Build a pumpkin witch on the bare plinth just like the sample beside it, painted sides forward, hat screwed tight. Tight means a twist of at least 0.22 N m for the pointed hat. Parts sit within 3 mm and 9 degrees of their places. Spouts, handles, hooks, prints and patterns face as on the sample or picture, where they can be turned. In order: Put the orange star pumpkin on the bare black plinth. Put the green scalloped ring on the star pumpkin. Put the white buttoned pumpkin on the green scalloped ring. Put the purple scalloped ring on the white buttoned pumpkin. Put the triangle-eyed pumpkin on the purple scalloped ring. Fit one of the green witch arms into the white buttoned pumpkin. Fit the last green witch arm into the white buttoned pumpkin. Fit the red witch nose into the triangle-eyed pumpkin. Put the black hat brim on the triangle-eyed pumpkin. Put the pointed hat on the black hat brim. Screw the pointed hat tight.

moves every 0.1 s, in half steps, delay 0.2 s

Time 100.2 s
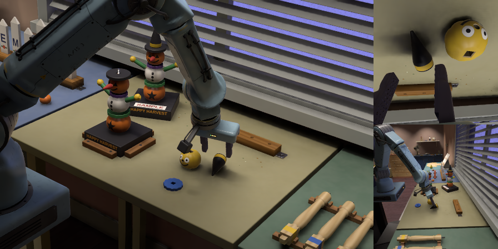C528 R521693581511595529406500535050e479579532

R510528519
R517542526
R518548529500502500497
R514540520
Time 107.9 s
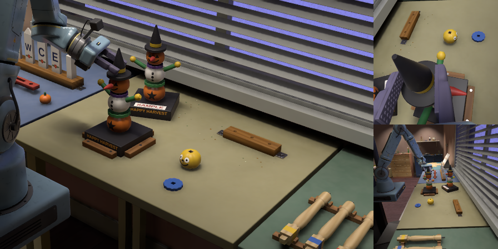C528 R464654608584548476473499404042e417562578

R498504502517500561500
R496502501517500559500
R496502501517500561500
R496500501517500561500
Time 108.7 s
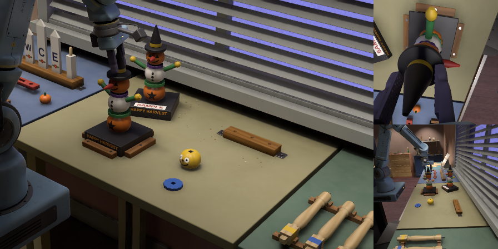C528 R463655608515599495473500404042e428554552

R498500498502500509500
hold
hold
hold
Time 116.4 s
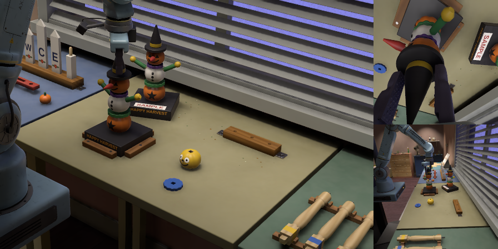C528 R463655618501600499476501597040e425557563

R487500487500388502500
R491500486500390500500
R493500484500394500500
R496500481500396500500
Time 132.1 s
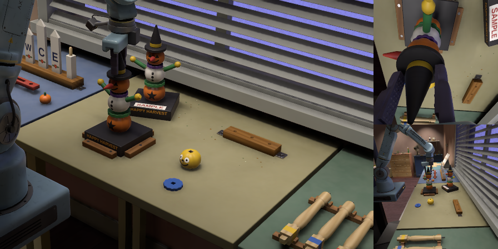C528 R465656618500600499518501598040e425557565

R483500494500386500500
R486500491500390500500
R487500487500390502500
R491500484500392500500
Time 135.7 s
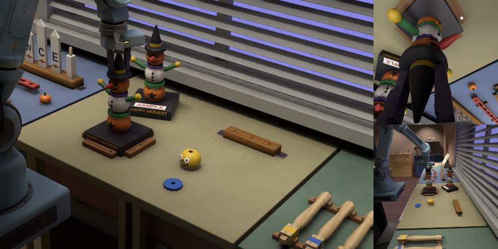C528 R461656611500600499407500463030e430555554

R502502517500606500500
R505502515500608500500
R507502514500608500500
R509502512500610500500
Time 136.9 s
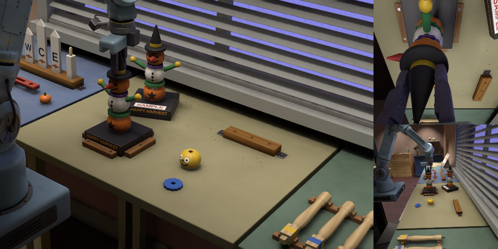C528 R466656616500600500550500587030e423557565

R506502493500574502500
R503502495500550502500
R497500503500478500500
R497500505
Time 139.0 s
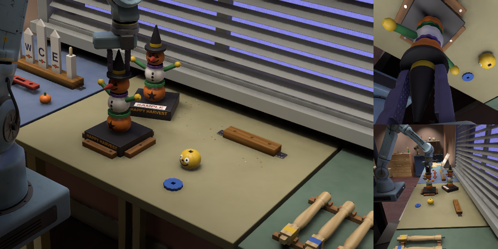C528 R468656614500600500598500521030e419558568

hold
hold
R500500500500504500512
hold
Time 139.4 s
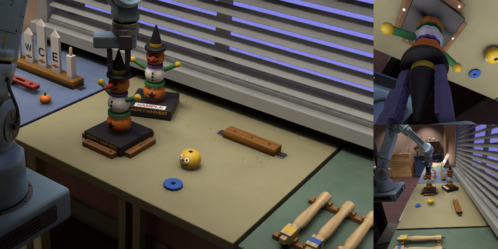C528 R468656613500600499599500512030e419558568

hold
hold
R500500502500500500529
R503496505
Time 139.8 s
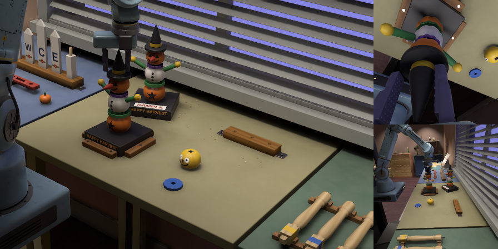C528 R468656613500600500599500511042e419558568

R509490512
R516478537
R521468562
R520466574
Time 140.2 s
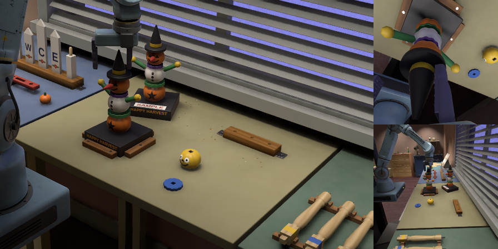C528 R469654615500600499599500511071e419558569

R520466574
R522466575
R521468570
R516474555
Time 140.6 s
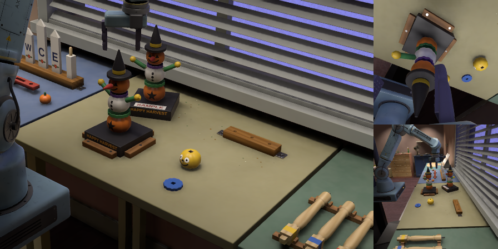C528 R474647631500600499599500511071e421562576

R510482537
R506490518
R503498505
hold
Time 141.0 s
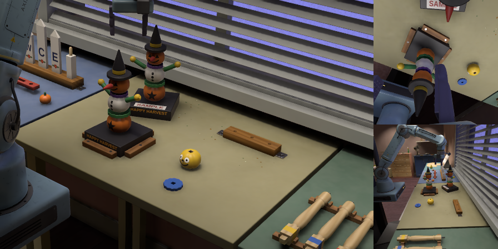C528 R477642642500600499599500510071e424567584

hold
hold
hold
hold
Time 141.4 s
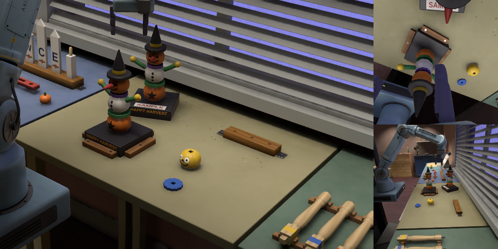C528 R477642642501600499599500510071e424568584

hold
hold
hold
hold
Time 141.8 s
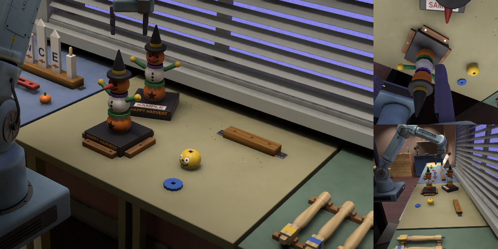C528 R477642642501600499599499510071e424568584

done
